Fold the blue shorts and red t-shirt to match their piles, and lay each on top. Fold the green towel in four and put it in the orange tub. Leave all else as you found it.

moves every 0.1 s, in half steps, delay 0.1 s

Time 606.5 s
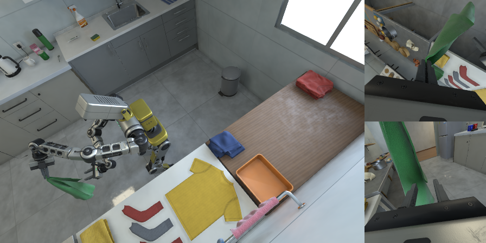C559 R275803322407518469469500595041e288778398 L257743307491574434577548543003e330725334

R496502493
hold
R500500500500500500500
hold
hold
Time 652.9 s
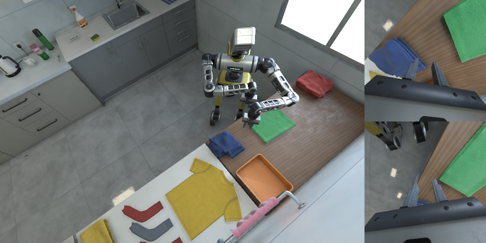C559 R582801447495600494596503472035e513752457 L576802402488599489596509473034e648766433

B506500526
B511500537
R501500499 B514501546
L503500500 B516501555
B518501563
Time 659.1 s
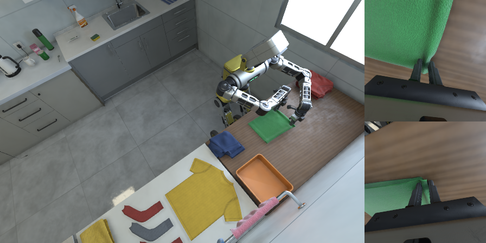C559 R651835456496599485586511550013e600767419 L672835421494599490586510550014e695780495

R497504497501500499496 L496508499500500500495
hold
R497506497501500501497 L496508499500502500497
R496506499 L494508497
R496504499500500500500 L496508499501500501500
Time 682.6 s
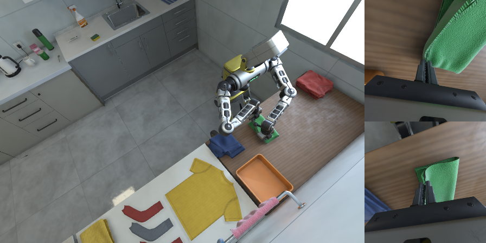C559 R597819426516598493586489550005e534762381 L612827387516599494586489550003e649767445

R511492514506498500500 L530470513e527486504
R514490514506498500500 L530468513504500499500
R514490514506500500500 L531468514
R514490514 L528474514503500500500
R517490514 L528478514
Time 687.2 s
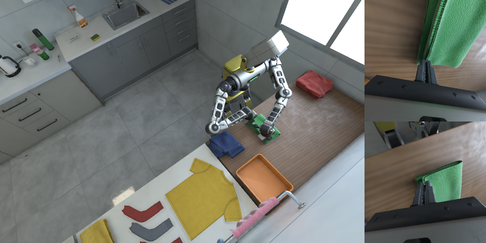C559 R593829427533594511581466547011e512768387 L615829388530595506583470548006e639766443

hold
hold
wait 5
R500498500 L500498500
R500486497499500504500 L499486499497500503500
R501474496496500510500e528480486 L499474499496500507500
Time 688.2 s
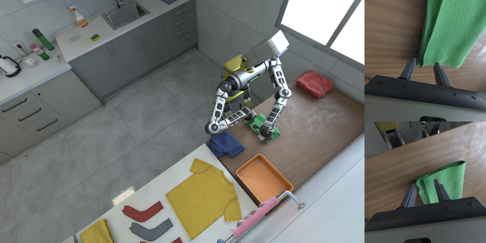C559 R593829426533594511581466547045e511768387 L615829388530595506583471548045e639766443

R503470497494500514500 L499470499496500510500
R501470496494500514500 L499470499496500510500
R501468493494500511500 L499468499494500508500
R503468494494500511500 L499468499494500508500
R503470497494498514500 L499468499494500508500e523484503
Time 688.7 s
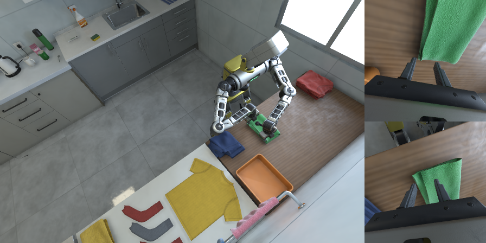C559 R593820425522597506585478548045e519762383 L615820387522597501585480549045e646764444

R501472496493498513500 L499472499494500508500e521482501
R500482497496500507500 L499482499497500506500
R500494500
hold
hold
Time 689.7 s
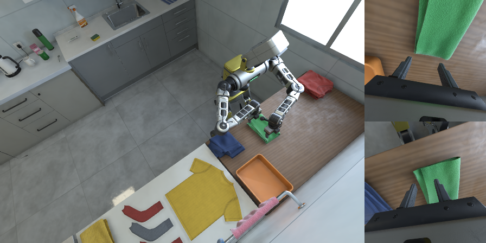C559 R594816424515599503586486550045e526759381 L620812391514599495585490552080e658760447

L551470531493496507512
L554472531494496506500
R501500499 L555472532494496506507
R508500497499500501500 L555474532496496504500
R517498497494500503500 L555476535497498503500e551486542
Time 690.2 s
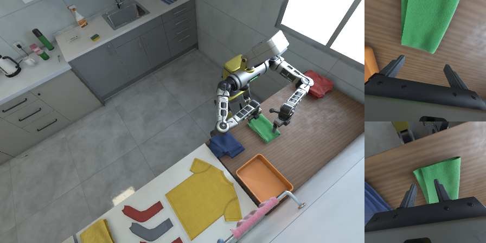C559 R594816424515599503586486550045e526759381 L633805398509599490584498555100e676760457

R521496496493500504500 L555480538
R525498494493500504500 L557482540499500499503
R528498494492502503500 L558484544497498497500
R531496494492502503497 L562484548
R533496493490500504500 L565484554499500499500
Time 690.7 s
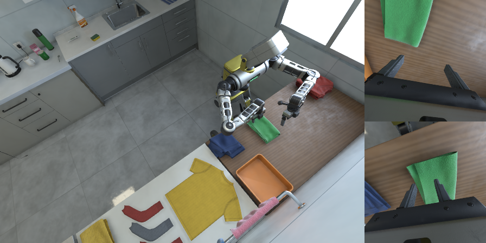C559 R600815423512599497586491550045e536758381 L648799409509599487583500556103e689757471

R533496493490500504500 L567484555497500497503
R533496496490500504500 L567484558497500497500
R533498496490500504500 L567484558497500497500
R533498496490500504500 L567486558497500497500
R531498497490500504500 L564488558497500497500e524488586
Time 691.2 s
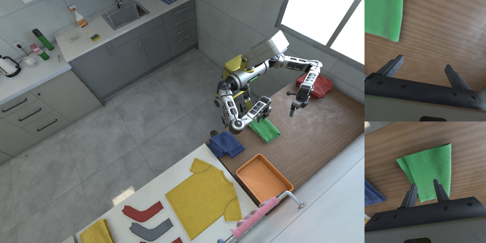C559 R608814422508599488587499550042e549756382 L666794424511598484583500556106e700756491

R533500501489500506500 L561488558497500497500e518484586
R534504503487500504500 L558488555497500497503
R537508503487500504500 L557488551
R537510503486500506500 L551490548499500499500
R538514504487500507500 L545490542497500497500
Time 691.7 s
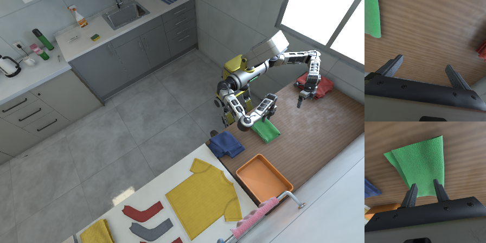C559 R618815422503597478586509550042e563755385 L683791439513597481583500556109e704754514

R537516506489500506500 L540492537497500497500
R531518506489500506500 L534494531
R528516506490500504500 L525496523
R521518504493500501500 L514498511
R513518501496500501500 L504498504
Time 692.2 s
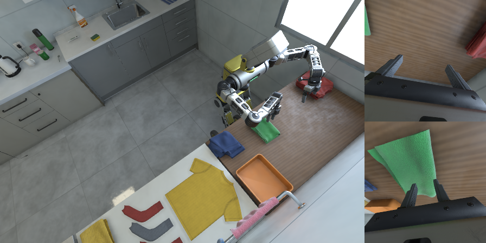C559 R627819423497594467586519548042e577756392 L693789448514597479583500556109e703752528

R506520500
R503522500 L500500500499500499500
R500524500
R499524499
R499526499
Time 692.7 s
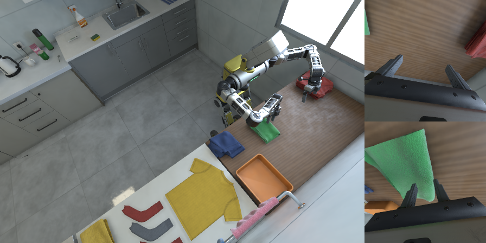C559 R629825423496594465586521547042e579759394 L694789449515597478583500556109e703752529

R499526499
R500524500
R500522500
R500518500
R500512500
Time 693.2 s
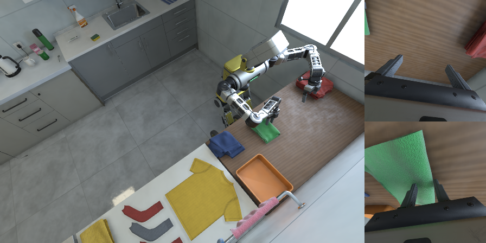C559 R628832423496594465586521547042e579762395 L694789449515597479583500556109e703752529

R499506499
hold
R500502500
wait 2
R499502499
hold
R499504499
hold
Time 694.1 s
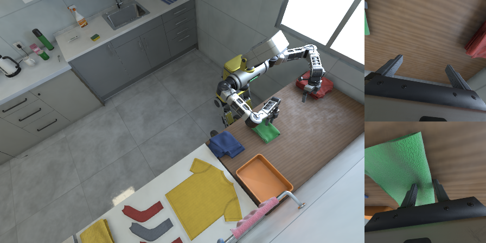C559 R628833423497594465586521547042e579763395 L693789449515597478583500556109e703752529

R501504499
R500504497500500500494
hold
R497502497499500499493
R496504496
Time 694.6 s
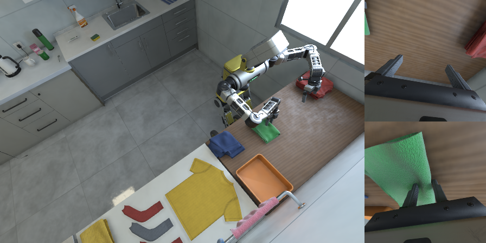C559 R628834423496594465585521547036e579763395 L693789449515597478583500556109e703752529

R496504496500500500490
R494504497500500500490
R496504499501500499494
R494504497
R494506494500500500492
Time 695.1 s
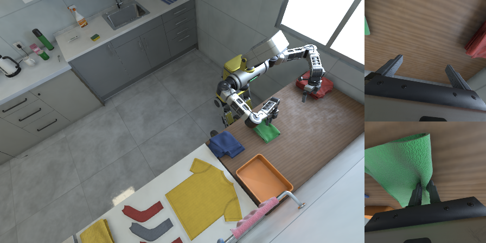C559 R627833422497593464586521547017e578763394 L693789449515597478583500556109e703752529

R494506494
R494506497
R493504496
R493504496501502501494
R493506496501502501494
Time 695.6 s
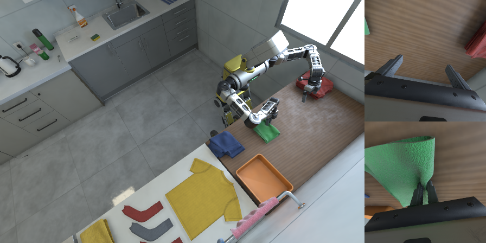C559 R626833421497593464585521548012e577763393 L694789449515597478583500556109e703752529

R493506496500500500495
R494506497500500500495
R497506497
hold
hold
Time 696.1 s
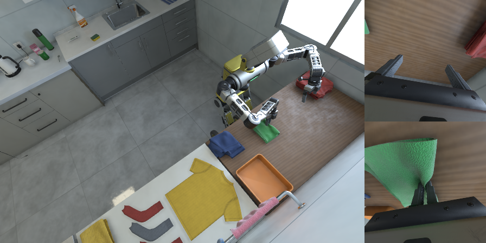C559 R625833421497594465586520547009e576763393 L693789449515597478583500556109e703752529

hold
R496498496
R494488494
R494482494
R496476496
R496472496
R494468494
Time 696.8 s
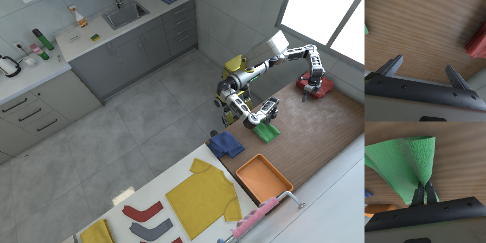C559 R624829420497594465586520547008e575760391 L693789449515597479583500556109e703752529

R492468494499500501500
R492470494
R492470492499500504500
R489468489497500506500
R487466487494498508500
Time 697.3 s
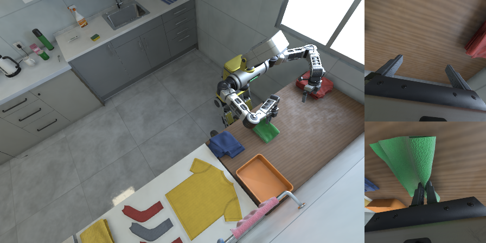C559 R622822419496593465585521547008e573755390 L693789449515597478583500556109e703752529

R484464484493496510500e500462497
R483464483494494511500e500448500
R482464479494494511500e497452500
R482464479496496510500e490454499
R483466477496498507500e490452501
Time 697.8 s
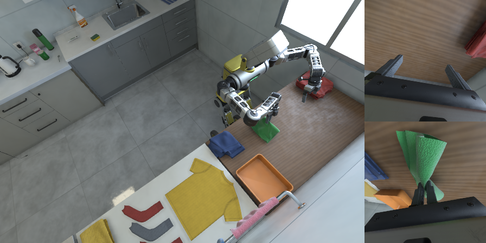C559 R618811414490591460581531549008e572745389 L693789449515597478583500556109e703752529

R486464475e479456496
R489462469
R491464460
R493462453
R496460448499500501500
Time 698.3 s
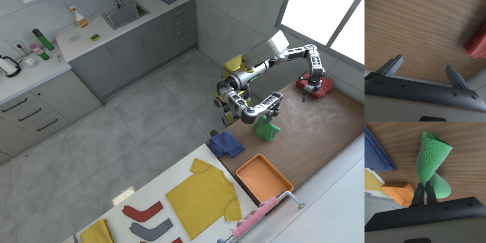C559 R614802406488590458580534549008e565735387 L693789449515597478583500556109e703752529

R497460446
R499462445
R500464446
R500466449
R500470455
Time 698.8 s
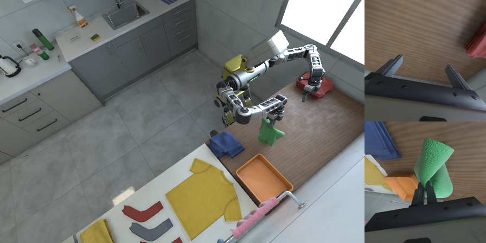C559 R614791392487590458580534549008e556730385 L693789449515597478583500556109e703752529

R500478463
R500482472
R501490484
hold
R500500500
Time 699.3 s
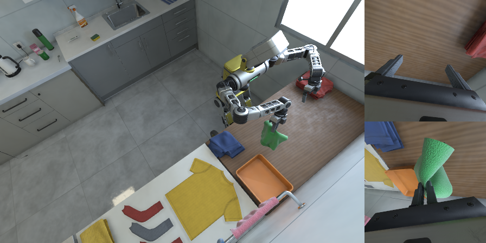C559 R614786383487590458580534549008e552728385 L693789449515597479583500556109e703752529

hold
hold
hold
hold
hold
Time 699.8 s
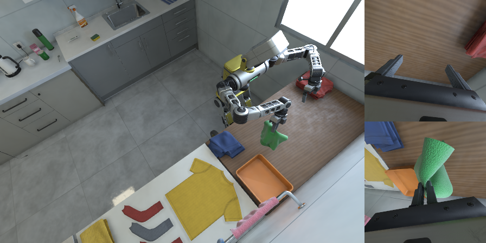C559 R614786383487590458580534549008e552728385 L694789449515597479583500556109e703752529

hold
hold
hold
hold
hold
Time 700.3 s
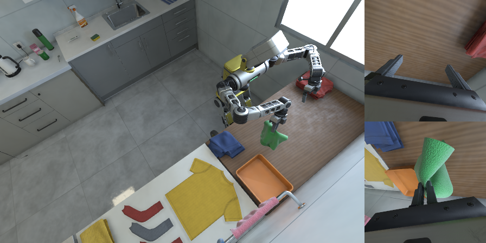C559 R614786383487590458580534549008e552728385 L693789449515597479583500556109e703752529

hold
hold
hold
hold
hold
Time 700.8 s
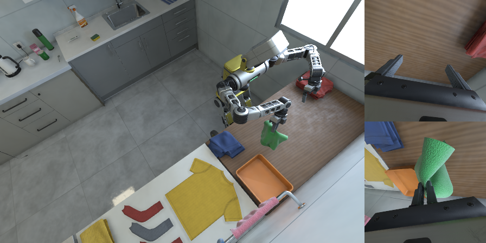C559 R614786383487590458580534549008e552728385 L693789449515597479583500556109e703752529

hold
R499500499
R496500487503498497500
R490500476504498493500
R486498466506500489500
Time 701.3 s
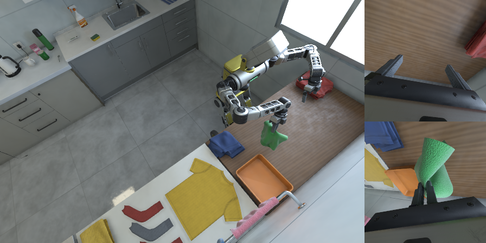C559 R614786382488590459580533550008e551729384 L694789449515597478583500556109e703752529

R486498460507500487500
R484498453508498483500
R483498449510498482500
R482498448511498480500
R480498446511500480500
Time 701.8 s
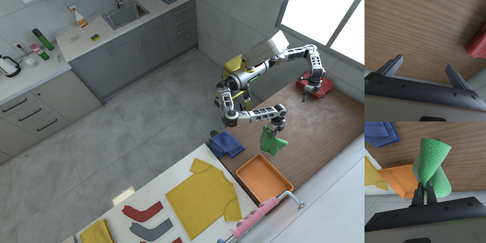C559 R609785371501594465583518552008e537732382 L693789449515597478583500556109e703752529

R480496443513500479500
R480496441513498479500
R480496441511498477500
R477496441511500477500
R479496442513500479500
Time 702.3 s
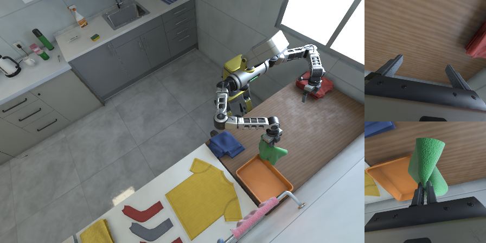C559 R604785355519595476584496554008e523738382 L694789449515597478583500556109e703752529

R480496443513498479500
R482496445511498477500
R480496446511500480500
R482496451510500482500
R484494453508500483500
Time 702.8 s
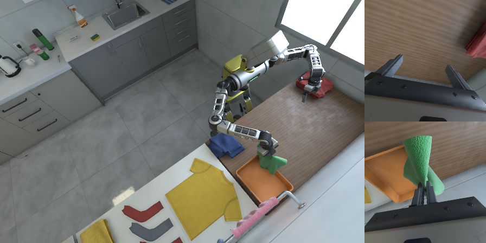C559 R598784340538592487581474553008e516743383 L693789449515597478583500556109e703752529

R486496460508500486500
R489496466507500487500
R489498472506500489500
R491498477504500490500
R496498487
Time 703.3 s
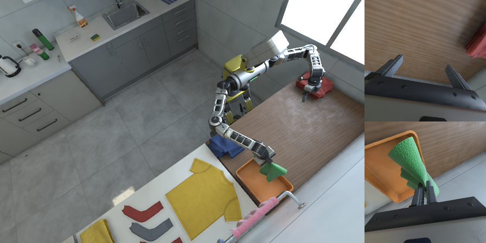C559 R594783329549587494576460551008e517745383 L694789449515597478583500556109e703752529

R500500497501500499500
hold
hold
hold
hold
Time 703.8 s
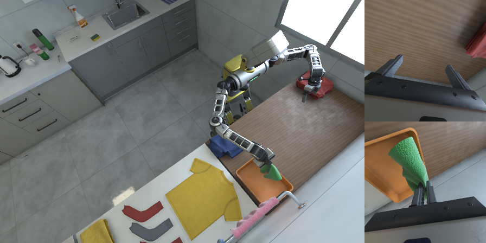C559 R594783328551586495575458551008e517746383 L693789449515597479583500556109e703752529

hold
hold
hold
hold
hold
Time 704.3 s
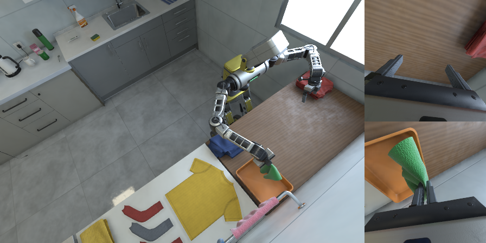C559 R594783328551586495575458551008e517746383 L693789449515597479583500556109e703752529

hold
hold
hold
hold
hold
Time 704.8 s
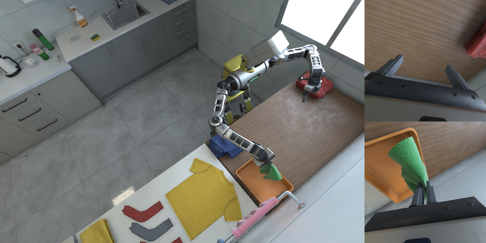C559 R594783328551586495575458551008e517746383 L693789449515597479583500556109e703752529

hold
hold
hold
hold
hold
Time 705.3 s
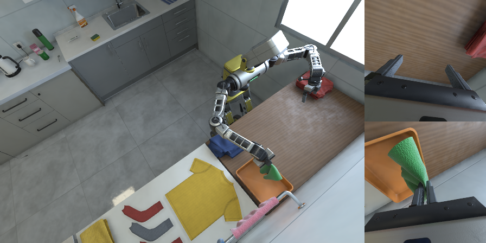C559 R594783328551586495575458551008e517746383 L693789449515597479583500556109e703752529

hold
hold
hold
hold
hold
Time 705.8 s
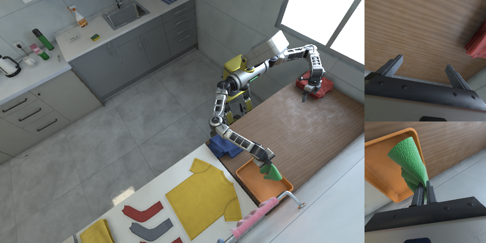C559 R594783328551586495575458551008e517746383 L694789449515597479583500556109e703752529

hold
hold
hold
hold
hold
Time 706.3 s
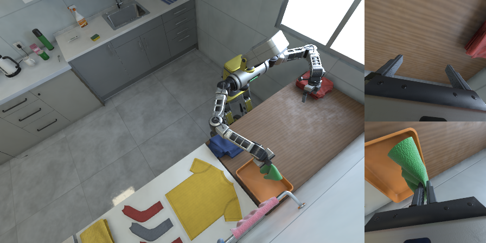C559 R594783328551586495575458551008e517746383 L694789449515597479583500556109e703752529

hold
hold
hold
hold
hold
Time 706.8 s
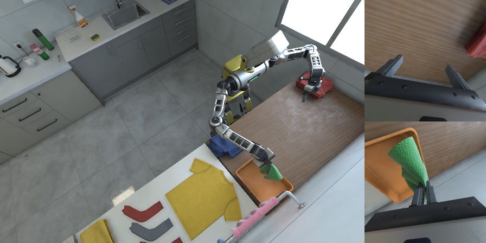C559 R594783328551586495575458551008e517746383 L694789449515597479583500556109e703752529

hold
hold
hold
hold
hold
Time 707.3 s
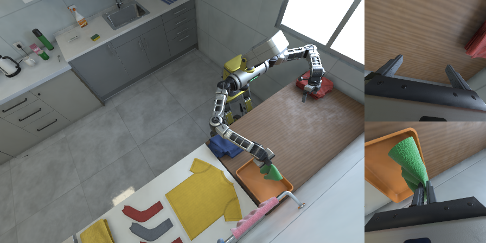C559 R594783328551586495575458551008e517746383 L694789449515597479583500556109e703752529

R494502489500504503500
R487504476499508504500
R484506467497510506500
R482506462496514507500
R480506458494516508500
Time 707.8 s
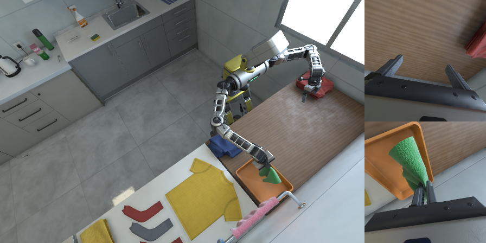C559 R591784322547588491580462547008e519745382 L693789449515597479583500556109e703752529

R479508456494516508500
R479510459496514510500
R479510462496512510500
R480512466496510510500
R483514475494508508500
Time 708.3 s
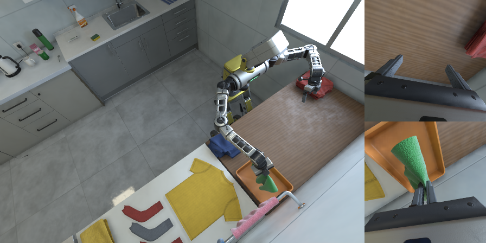C559 R586786312538591482588470538008e524745381 L694789449515597479583500556109e703752529

R484518482496504507500
R486522486497502506500
R487528487497502506500
R490534490497502506500
R492534492497500506500
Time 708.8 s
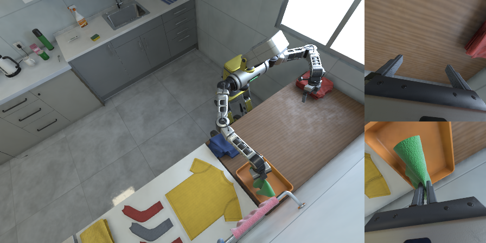C559 R582792307533592478590476536008e527746381 L694789449515597479583500556109e703752529

R494532494499500507500
R500528500499500507500
R507526504497496506500
R516524510496494507500e503500500 Le500502500
R521524513496492507500
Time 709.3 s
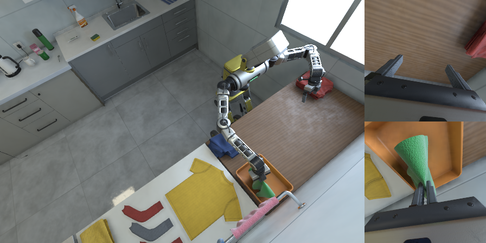C559 R582801307529593477590482539008e528749381 L694789449515597479583500556109e703752529

R524522516497490508500
R523526517496490510500
R524524516496490510500
R523524514494490508500
R524522516494490508500
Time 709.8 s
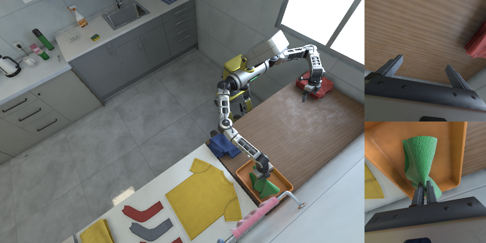C559 R588807310524594476588489546008e531750380 L693789449515597479583500556109e703752529

R525522517493492510500
R525524517494492511500
R524524516494492511500
R524526516496494510500
R523526514494496511500
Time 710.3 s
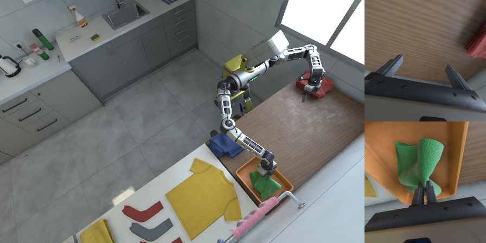C559 R595813315517595472585501553008e534751380 L693789449515597479583500556109e703752529

R521526513494496511500
R521526513494496511500
R518526513496496510500
R516524510496498510500
R511524506496498507500
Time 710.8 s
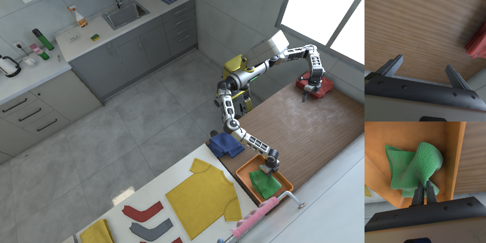C559 R601821319509595469583511555008e541753380 L693789449515597479583500556109e703752529

R507524504496500507500
R506522506497500506500
R504520504497500506500
R504520501499500504500
R506520503500500506500
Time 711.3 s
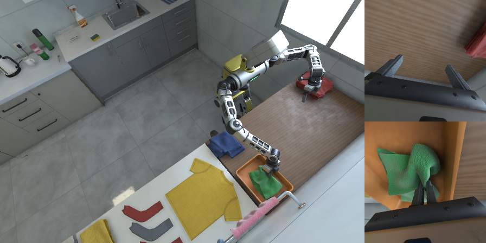C559 R603827320504594466582516555008e545756381 L693789449515597478583500556109e703752529

R503516503499500504500
R503512503499500504500
hold
hold
hold
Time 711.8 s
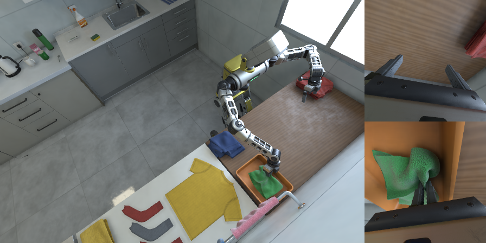C559 R604829320501594466581519555008e548758382 L693789449515597478583500556109e703752529

R500504500500500500528
hold
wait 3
R499500499
hold
hold
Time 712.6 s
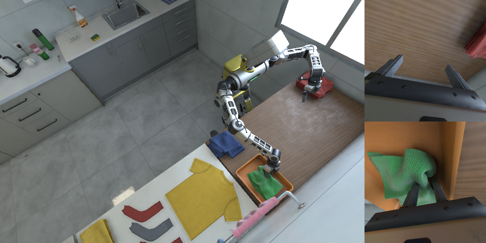C559 R604830321501594466581519555036e548758382 L694789449515597478583500556109e703752529

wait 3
R499492501
R499478504
R499468507
R500464508
R499464507
